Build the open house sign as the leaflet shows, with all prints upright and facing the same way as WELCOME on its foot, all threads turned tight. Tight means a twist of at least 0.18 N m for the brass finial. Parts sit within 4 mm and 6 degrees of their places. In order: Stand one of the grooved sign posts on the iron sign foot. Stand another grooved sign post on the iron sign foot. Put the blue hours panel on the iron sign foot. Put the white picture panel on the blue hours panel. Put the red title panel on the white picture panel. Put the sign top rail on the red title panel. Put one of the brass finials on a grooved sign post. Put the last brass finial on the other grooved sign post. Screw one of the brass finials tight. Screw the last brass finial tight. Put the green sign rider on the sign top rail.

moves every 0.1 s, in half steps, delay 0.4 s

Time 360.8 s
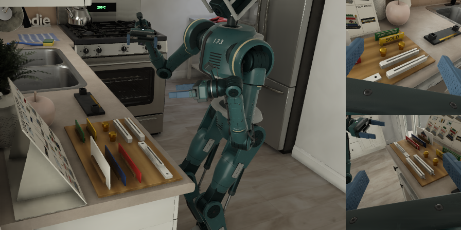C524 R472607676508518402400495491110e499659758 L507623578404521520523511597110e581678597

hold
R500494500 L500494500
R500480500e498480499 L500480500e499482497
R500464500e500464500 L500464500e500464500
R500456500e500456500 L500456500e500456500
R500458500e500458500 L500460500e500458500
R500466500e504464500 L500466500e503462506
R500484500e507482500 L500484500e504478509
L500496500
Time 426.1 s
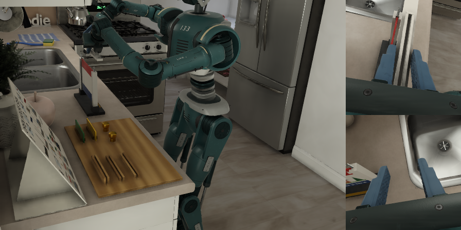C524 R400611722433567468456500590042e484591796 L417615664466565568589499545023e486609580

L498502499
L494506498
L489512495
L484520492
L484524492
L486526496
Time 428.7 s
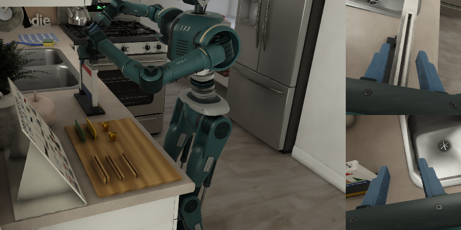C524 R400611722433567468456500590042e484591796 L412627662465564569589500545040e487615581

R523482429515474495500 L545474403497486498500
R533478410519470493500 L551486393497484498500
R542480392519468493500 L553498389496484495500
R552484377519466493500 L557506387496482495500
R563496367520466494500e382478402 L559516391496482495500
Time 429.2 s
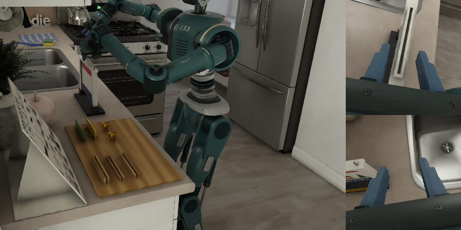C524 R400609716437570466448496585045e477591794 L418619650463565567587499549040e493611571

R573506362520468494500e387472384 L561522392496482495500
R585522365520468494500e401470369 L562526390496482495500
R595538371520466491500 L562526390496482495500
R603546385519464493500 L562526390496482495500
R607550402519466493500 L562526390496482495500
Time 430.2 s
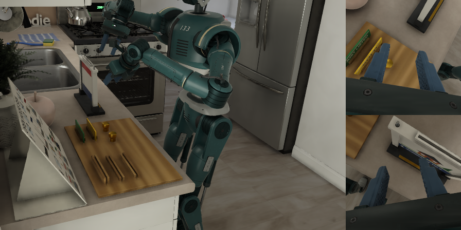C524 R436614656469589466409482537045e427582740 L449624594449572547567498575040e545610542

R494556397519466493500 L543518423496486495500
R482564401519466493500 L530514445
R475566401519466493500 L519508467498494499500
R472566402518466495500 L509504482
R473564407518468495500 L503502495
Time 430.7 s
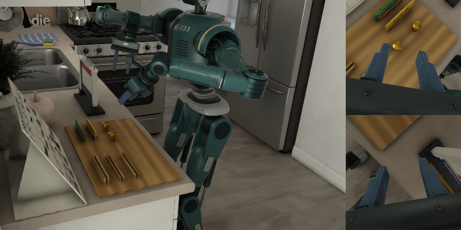C524 R454628630486596478401485500045e426585708 L467631563444576534552499586040e572600543

R475554423515472495500
R478544437509478496500
R484530454506484499500
R489518472503490499500
R491508487
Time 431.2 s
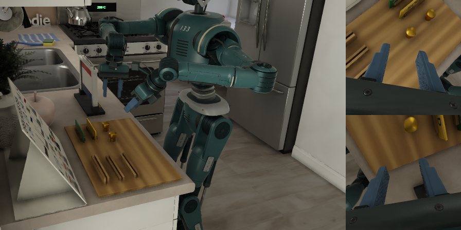C524 R449644606496600492405494470045e435592681 L472633555443577530547500588040e577596544

R495502497500500500500
hold
hold
R498512499
R498526499
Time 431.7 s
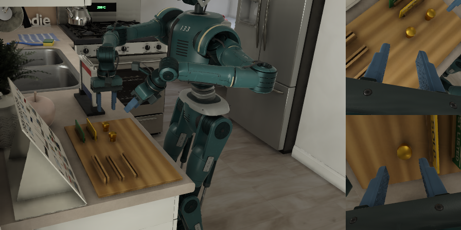C524 R446654593500600500411500455045e444596668 L472633555443577530547500588040e577596544

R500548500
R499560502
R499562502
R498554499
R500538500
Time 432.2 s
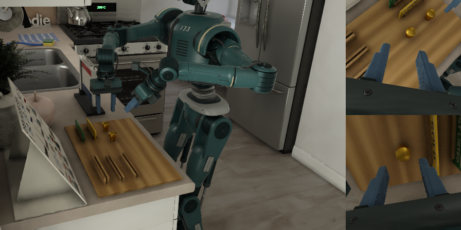C524 R445657593500600500411500455045e445597668 L472633555443577530547500588040e577596544

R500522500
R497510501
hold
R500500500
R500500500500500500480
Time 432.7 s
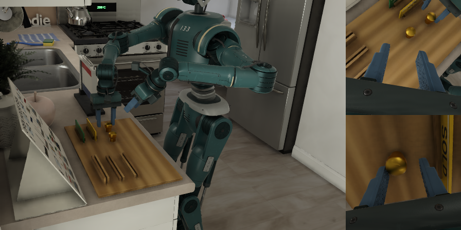C524 R446670593500600500411500455046e447605668 L472633555443577530547500588040e577596544

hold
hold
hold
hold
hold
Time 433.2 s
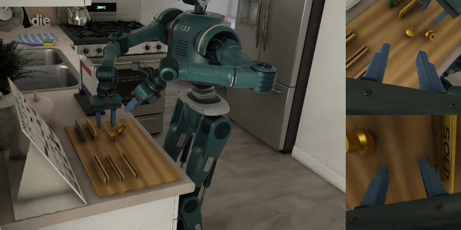C524 R445672593500600500411500455045e447605668 L472633555443577530547500588040e577596544

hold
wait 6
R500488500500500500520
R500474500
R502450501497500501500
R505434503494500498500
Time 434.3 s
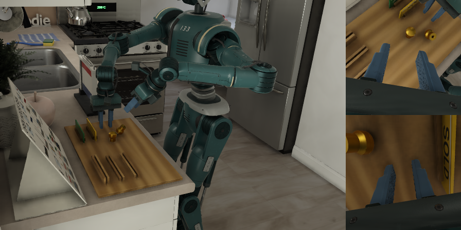C524 R445672593500600500411500455025e447605668 L472633555443577530547500588040e577596544

R507424507486500491500
R512420515476500485500 L499500502
R519422522464498482500 L499506509500498500500
R523420527456498477500 L498514518499494497500
R524420529452500475500 L497526531499490497500
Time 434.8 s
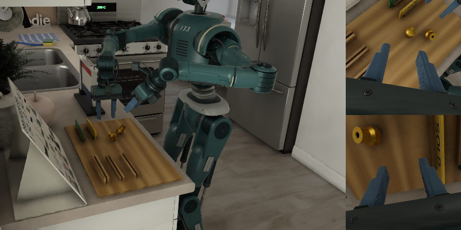C524 R446660593501600496411499455045e444600670 L472633555443577530547500588040e577596544

R524418529450500474500 L495536546499486497500
R522422533450498474500 L495546556499482494500
R513426539450498474500 L496552563499480494500
R503430547450498474500 L493554567498478496500
R495434553450498474500 L493552567499478494500e468532494
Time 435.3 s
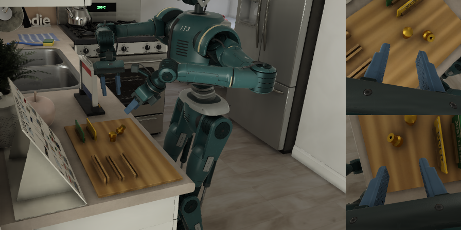C524 R451638600519590460411499455045e430598693 L471637560443578527542500591040e577596544

R489440555452498475500 L495548561499480494500
R489448552457500478500 L495540549499484497500
R490462539468500483500 L498530534499488497500
R494476525481498488500 L498520522499492497500
R496488510490498494500 L500510512
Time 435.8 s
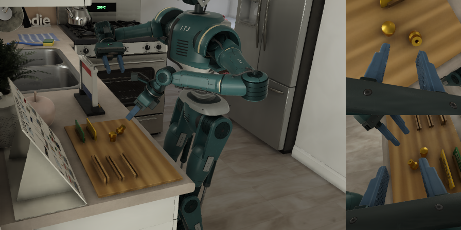C524 R452618613537556426411499455045e427610722 L470652577443581515524499597040e572603543

R499498502
hold
hold
L493508500500500500494
L487520501
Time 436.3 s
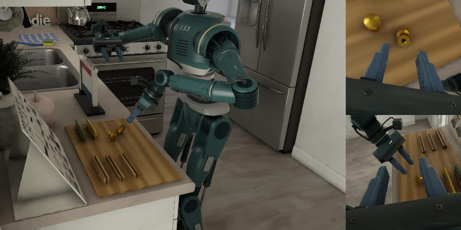C524 R450610620543534416411499455045e431618736 L469657584443582510517499599040e566610543

L480534506499498502500
L472540506
L472538506
L479532503
L486522503
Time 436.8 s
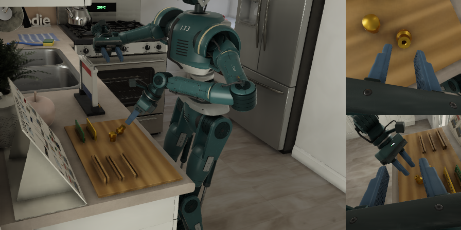C524 R450610620543534416411500455045e431619736 L467660584443582510517500599034e564612543

L492512502
L496506500
hold
L500500500502500501500
L500500500502500501466
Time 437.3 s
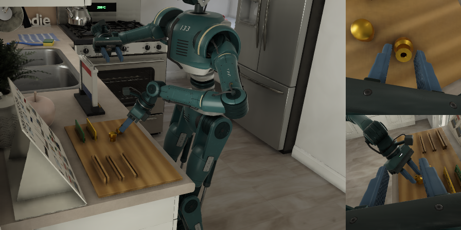C524 R451610620543534416411500455045e431619736 L462669586443581509516500599034e558619545

hold
hold
hold
hold
hold
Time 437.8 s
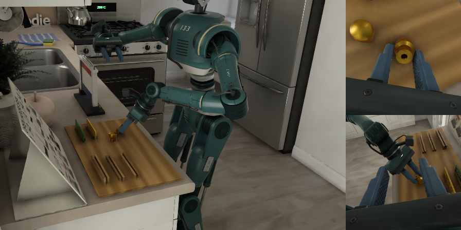C524 R451610620543534416411500455045e431619736 L461669586442581510516500599025e558620545

L502490501
L503480499
L506464499
L509452501506500499500
L506448509518502497500
L502452515530504498500
L498456522542504498500
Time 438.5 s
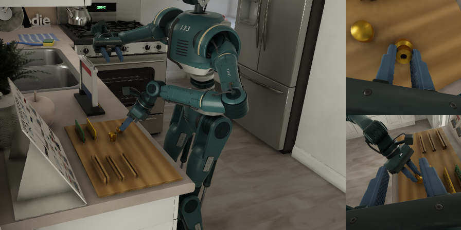C524 R450610620543534416411500455045e431619736 L462667586442581510516500599021e558619545

L494458525552504497500
L494458529554504496500
L494458529554504496500
L494456529556506497500
L493456526556506497500
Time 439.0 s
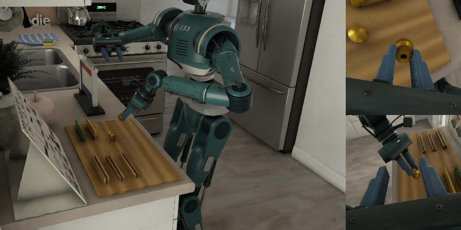C524 R450610620543534416411500455045e431619736 L463656588444579524517483597021e561613543

L493454526554504496500e493514503
L493452526557504496500
L494452525556506497500
L493452522556506497500
L494452520554504496500
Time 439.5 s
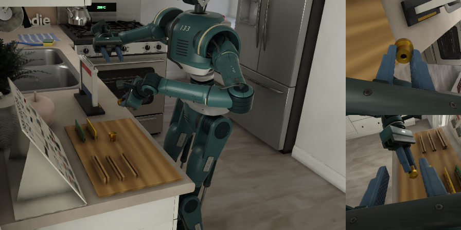C524 R451610620543534416411500455045e431619736 L461643596448556565520434572021e562615544

L494452520555504495500
L494452517555506495500
L494452517556506497500
L493454515553504498500
L494460513547504497500
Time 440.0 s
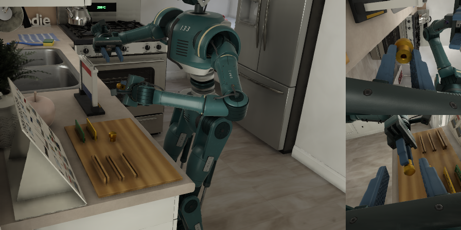C524 R450610620543534416411500455045e431619736 L459630603453517587519406528021e559623546

L496470510534502498500
L497480505522502499500
L499490502510502499500
L500498500503500499500
hold
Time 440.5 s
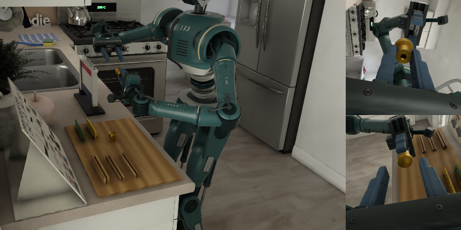C524 R450610620543534416411500455045e431619736 L457619607457478587517403484021e555635553

hold
R504504490500500500497
R510508480
R517514468
R520518461498498499500
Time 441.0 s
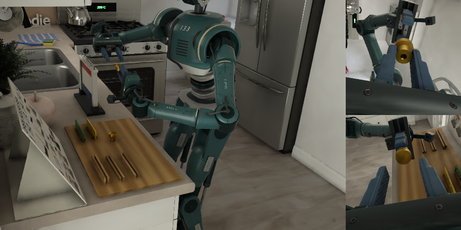C524 R451610620543534416411500455045e431619736 L456615608457466584515406470021e554638555

R519516462
R516514470
R510508480
R507504488
R503502492
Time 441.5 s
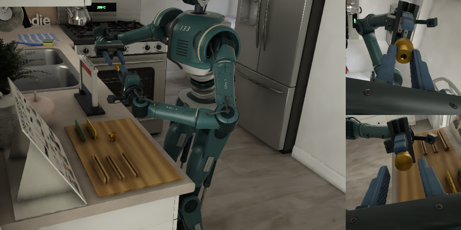C524 R454613614543534416411500454042e431620730 L457615608457466584515406470021e554638555

hold
R500500500
R502500501500500500483
hold
R500500500
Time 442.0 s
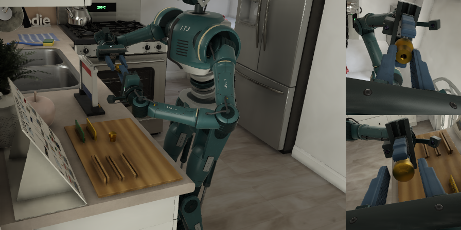C524 R456615609544533416411500454042e430621726 L456616608457466584515406470021e554638555

hold
hold
R500500500500500500495
hold
hold
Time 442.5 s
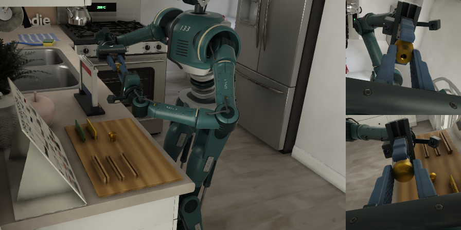C524 R456615609544533416411500454029e430621725 L456616608457466584515406470021e554638555

L500498500500500500525
hold
hold
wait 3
L502502497
L506506490
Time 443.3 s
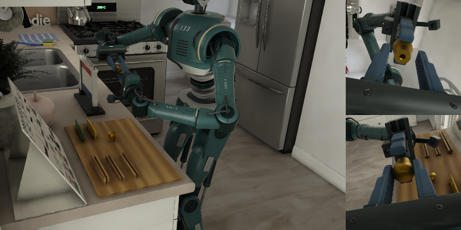C524 R456616609544533416411500454029e430621725 L456615608457466584515406470043e554638555

R497498505501498503500 L509512478498500499500
R493498515503494507500 L513518468493500496500
R485498531506486513500 L510526466482500491500
R476496549508478521500 L504532467469500485500
R467492567509470527500 L498536473461502480500
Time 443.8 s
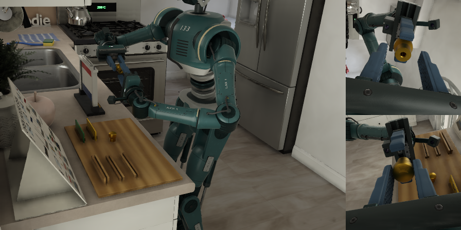C524 R456615609544533417411500454029e430621725 L457616606457467584515406470046e555637555

R463490578510464532500 L492540479454502476500
R458490585513462536500 L489540479449500475500
R456490586514462537500 L492538476449500475500
R455490587514460537500 L494538475449500475500
R452490588514460537500 L493540474449500475500
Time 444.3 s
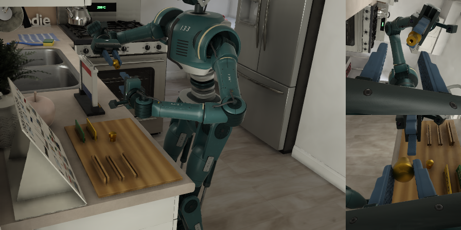C524 R451614619550545426421490440029e429617729 L459623598455489589505401490046e558628549

R453490586514460537500 L493538474451500476500
R452490588513460539500 L494538472449500475500
R450492587513462539500 L495536471450500474500
R448494586514462537500e502448530 L494534468452500475500
R443500583514460537500e506430539 L494534468449502475500e475488498
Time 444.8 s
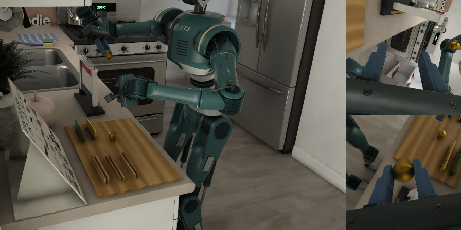C524 R438612645552572455458475413029e427606734 L457635590459545579480411540046e554616543

R437504578514460537500e511432542 L497534467449502475500e448486503
R432512575513462539500e515442540 L495532466449500475500e443482504
R427518570513462539500e518452539 L494530465448500474500
R429520564513464536500e518458535 L497526467451500476500
R436518557511468531500e515474528 L498524470456500480500
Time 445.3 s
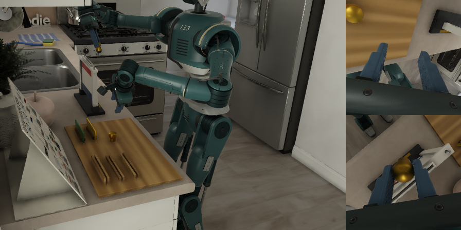C524 R424610667534592481502479402029e427593741 L455644582475583549462445574046e543610542

R450514542508474524500 L499518476466500483500
R467510526505482518500 L499510483477500488500
R482506514504490512500 L499506490487500494500
R494500506
R500498500 L502502501498500499500
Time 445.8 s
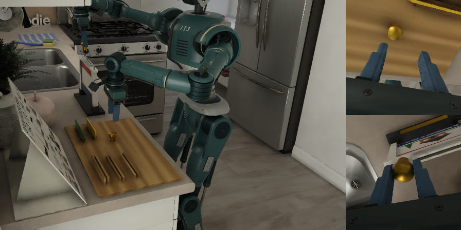C524 R406615685507600498538495407029e432581751 L454652573495600509455490589046e528606545

hold
hold
hold
L500512500
L500526500
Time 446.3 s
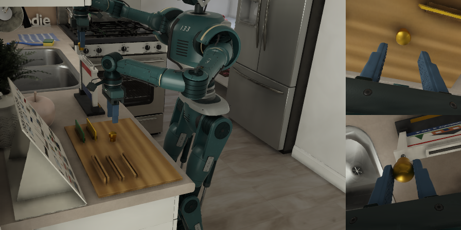C524 R402616687500600500544500410029e433581753 L454653571500600500454500589046e524605546

L500544500
L501556498
L503560499502502501500
L500552500
L500538500500500500500
